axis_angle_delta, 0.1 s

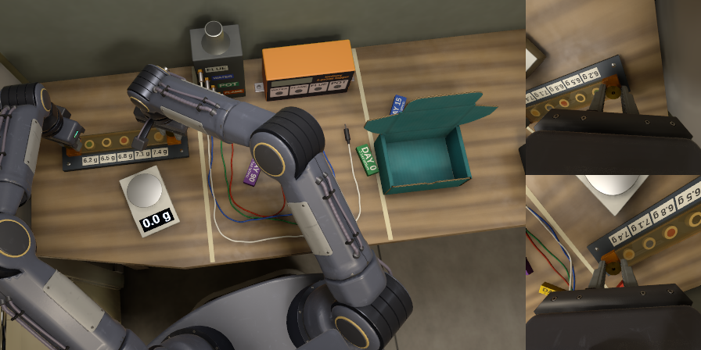R 562 51 886, 0 1 -100, 60 80 1, 27. L 610 276 887, 0 0 -100, 60 80 0, 27. Base. Camera 109 -14 1965, 26 -9 -96, -32 -95 0

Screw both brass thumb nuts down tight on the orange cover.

right position: 0.1 -0.3 0.0; rotation: -0.02 0.01 -1.00 26.1; gripper: 2.1
left position: 0.0 0.0 0.0; rotation: 0.00 0.00 -1.00 25.8; gripper: 2.1
base: 0.0 0.0 0.0
